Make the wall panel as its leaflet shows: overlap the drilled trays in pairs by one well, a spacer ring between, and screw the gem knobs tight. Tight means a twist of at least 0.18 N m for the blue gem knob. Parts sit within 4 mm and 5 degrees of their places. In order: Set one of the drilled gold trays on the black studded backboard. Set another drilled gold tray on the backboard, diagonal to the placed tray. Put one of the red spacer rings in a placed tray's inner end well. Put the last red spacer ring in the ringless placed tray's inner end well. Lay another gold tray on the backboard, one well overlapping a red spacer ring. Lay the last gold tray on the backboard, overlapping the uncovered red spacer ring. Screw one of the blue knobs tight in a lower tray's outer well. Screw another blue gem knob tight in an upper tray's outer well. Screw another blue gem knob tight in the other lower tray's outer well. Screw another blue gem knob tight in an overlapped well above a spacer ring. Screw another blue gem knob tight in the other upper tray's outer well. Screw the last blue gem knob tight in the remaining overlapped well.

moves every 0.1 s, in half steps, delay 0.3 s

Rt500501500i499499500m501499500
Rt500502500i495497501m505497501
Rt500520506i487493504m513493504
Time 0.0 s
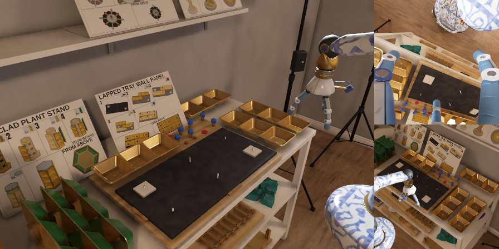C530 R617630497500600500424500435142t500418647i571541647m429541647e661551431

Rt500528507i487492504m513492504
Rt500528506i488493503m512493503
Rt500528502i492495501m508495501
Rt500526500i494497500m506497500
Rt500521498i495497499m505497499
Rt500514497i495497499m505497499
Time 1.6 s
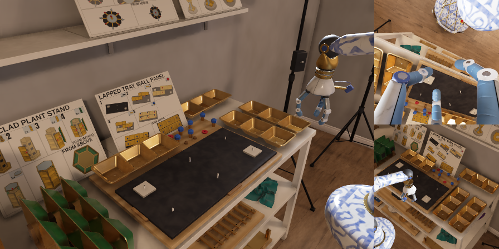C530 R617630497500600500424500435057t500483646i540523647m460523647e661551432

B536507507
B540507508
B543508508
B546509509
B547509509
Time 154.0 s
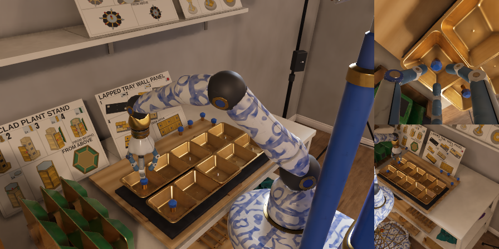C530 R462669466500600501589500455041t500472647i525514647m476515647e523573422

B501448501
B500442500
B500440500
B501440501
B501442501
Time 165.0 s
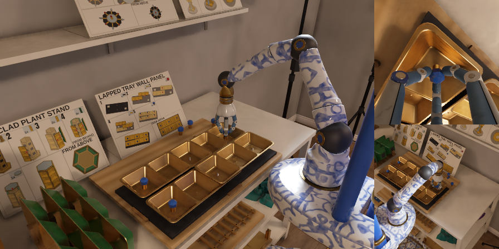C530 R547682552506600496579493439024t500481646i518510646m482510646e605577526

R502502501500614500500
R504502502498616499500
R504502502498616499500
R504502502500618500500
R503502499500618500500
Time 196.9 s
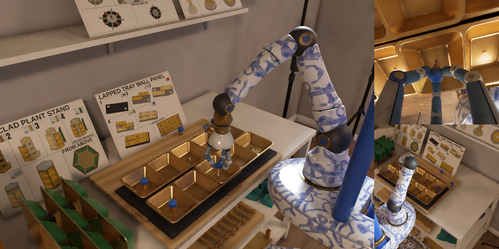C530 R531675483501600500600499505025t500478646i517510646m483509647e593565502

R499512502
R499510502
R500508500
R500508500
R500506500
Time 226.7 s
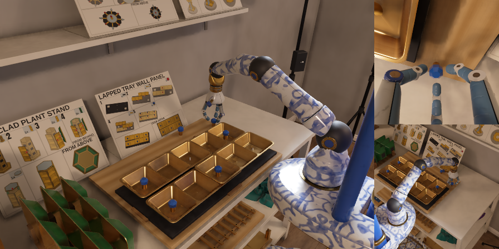C530 R536684588500600500442500582041t500472647i524514647m475515647e569594518

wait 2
Rt500506500i496497500m504497500
hold
Rt500506500i496497500m504497500
Rt500506500i495497500m504498500
Rt500505500m504498500
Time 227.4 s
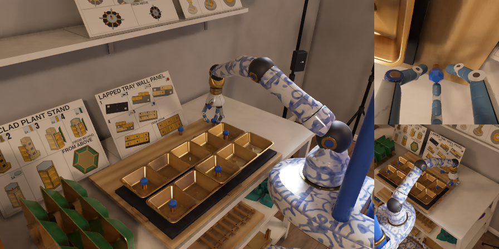C530 R536686588500600500442500582039t500473647i524514647m476514647e569595518

Rt500501500i498499500m504498500
Rt500503498i496498498m503498498
Rt500509496i489494495m509495495
Rt500512495i486492493m513493494
Rm512493494
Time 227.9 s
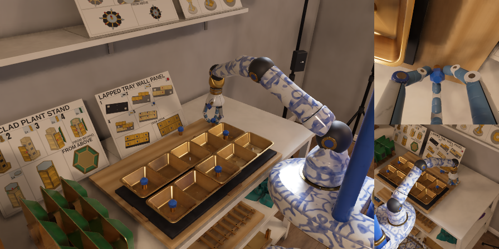C530 R536686588499600500442500582027t500480647i519511647m481511647e569595518

R500488500
R500468500i487491494
R501446498
R502428496
R506426487500490500500
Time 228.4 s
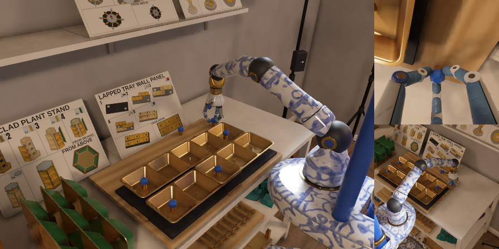C530 R536686588500600500442500582025t500481646i518511647m482510646e569595518

R514438476500472500500i487491493m513493494
R522458462501444498500t500512495i485490492m515492493
R529474452501416498500t500511495i487491493m513493494e528444464
R535488444499402497500t500512495i485490492m514492493e534444465
R539496436498396499500t500513494i483489491m516491492e543444465
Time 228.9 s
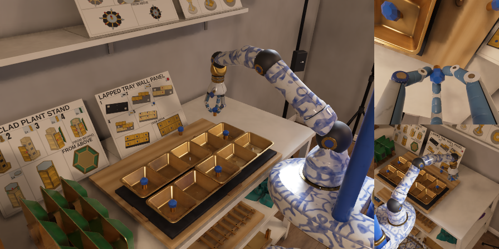C530 R537669585499600500435499576025t500481646i518511647m482510646e573586514

R540498435498394499500t500514493i482489489m517490491
R541498433499392497500
R541498433501394498500i482489490
R541498433501394498500
R541498433499396497500
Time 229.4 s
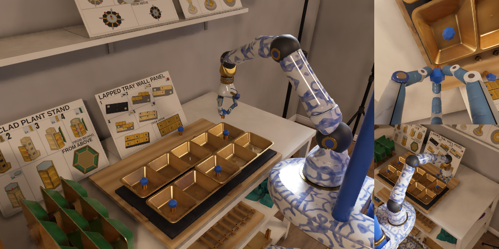C530 R547665570499600500400499498024t500481646i518510647m482510646e583570504

R541500433498396499500
R541500433498394499500
R541498433499394497500
R540498435499394497500
R540500435498394499500
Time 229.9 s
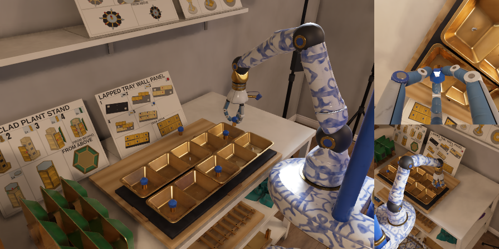C530 R557665552499600500445500416024t500481646i518510646m482510646e598560495

R534500447498414499500
R519500469500450500500
R509500486500474500500
R504500491498482499500t500512495i485490492m514492493
R504500491498482499500t500510496i488492494m511494495
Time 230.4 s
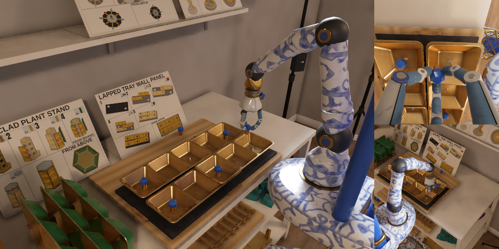C530 R567665535500600500535500406024t500481646i518510646m482510646e609554485

R504500491500482500500
R507502490500482500500e513498502
R507502490498482499500e524500511
R506500492498482499500e529500518
R506500492500482500500e532500517
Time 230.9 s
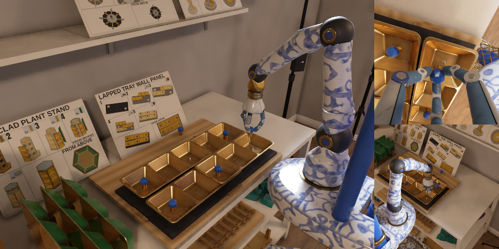C530 R569665531500600500554500416024t500481647i518510646m482510646e611553483

R504500491500482500500e532500517
R506504487500480500500e534502521
R512516479499472502500e541504526
R517528473499470502500e544508534
R512534479499480502500t500511495i487491493m512493494e532514544
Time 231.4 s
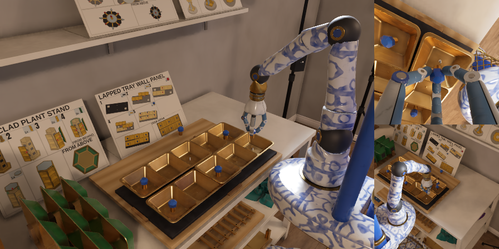C530 R571666529501600500567499426025t500481647i518510646m482510646e618553486

R503532493t500510496i488492494e518516546
R498520499e507512532
R498506499500500500500e501504512
hold
hold
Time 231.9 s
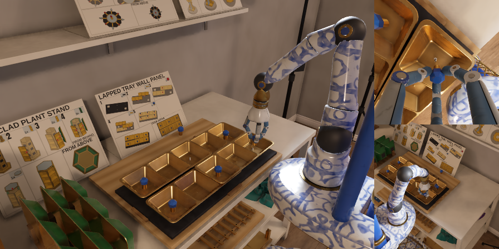C530 R574673524500600500580500440024t500481647i518510646m482510646e627556496

R502500501
R501504503
R499508506503500499500
R497510507e499506515
R498510504e503508517
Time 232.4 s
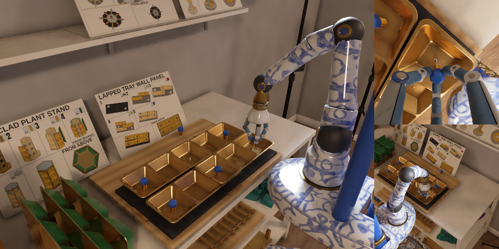C530 R573674524500600500580500440025t500481647i518510646m482510646e627556497

R500510504502500501500e504508515
R498510504e500506513
R498510504e498506514
R499510502e497504512
R500510500e496504509
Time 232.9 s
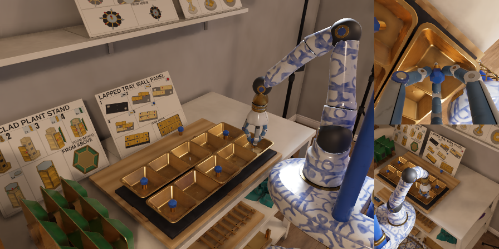C530 R573677526500600502580501440025t500481647i518510646m482510646e627558501

R500510500e496504509
R500508500e497504507
R500506500e498502504
Rt500512495i486492493m513492494e499502502
Rt500514494i484491492m514491493
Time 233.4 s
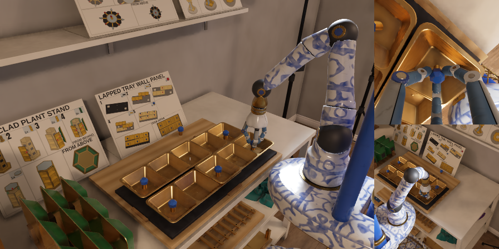C530 R573680526500600502580501440025t500481647i518510646m482510646e627559504

R500500500t500515493i482490491m516491492
hold
hold
Rm516490492
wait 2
R500500500501528498500
R500500500501560498500t500511495i488493494m511493495
R500500500500586500500t500512495i486492493m513492494
R502500501500604500500t500513494i484491492m514491493
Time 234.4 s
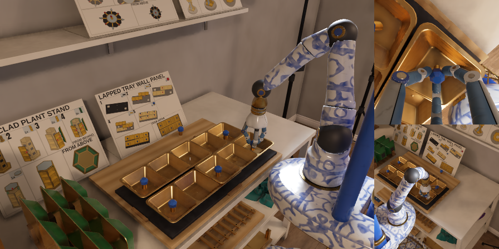C530 R573680526500600502580501440024t500481647i518510646m482510646e626559505

R502500501500614500500t500515493i482490491m516490492
R502500501500616500500
R502500501500616500500
R500500500500614500500m516490491
R500500500500614500500
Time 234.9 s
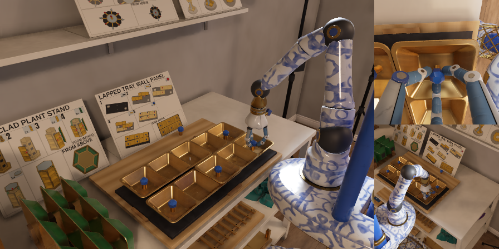C530 R573680527502600501523501403024t500481647i518510646m482510646e620557499

R502500501498614499500
R502500501498614499500
R500500500500614500500
R500500500500614500500
R500500500500614500500
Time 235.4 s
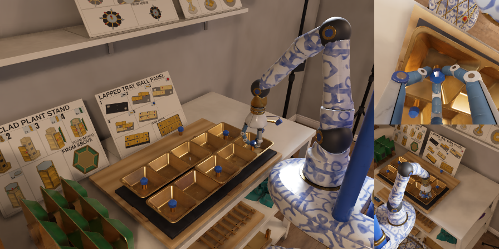C530 R573680526502600499419501441024t500481646i518510646m482510646e615556495

R500500500500614500500
R500500500500614500500
R500500500500616500500
R500500500500616500500i481491490m515489492
R500500500500614500500
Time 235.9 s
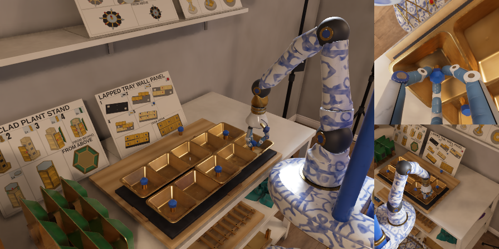C530 R573680526500600498409501541024t500481646i518510646m483511646e612555492

R500500500499614502500
R499500502500614500500
R501500503500614500500
R501500503500616500500
R500500500500616500500
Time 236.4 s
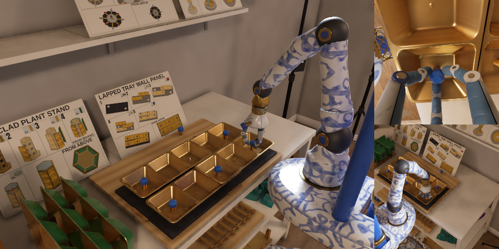C530 R573680526498600499492501600024t500481647i518510646m482510646e611555489

R500500500500616500500
R502500501500614500500
R502500501500614500500e498500499
R501500503500614500500
R501500503500616500500
